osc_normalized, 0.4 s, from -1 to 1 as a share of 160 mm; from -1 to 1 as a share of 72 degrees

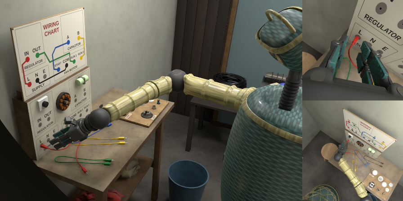R 872 208 110, 74 34 -58, 45 -89 5, 32. Camera 15 937 907, 43 -77 -48, -86 -51 5

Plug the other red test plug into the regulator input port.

[-0.172, -0.110, 0.160, -0.191, 0.161, 0.323, 0.11]
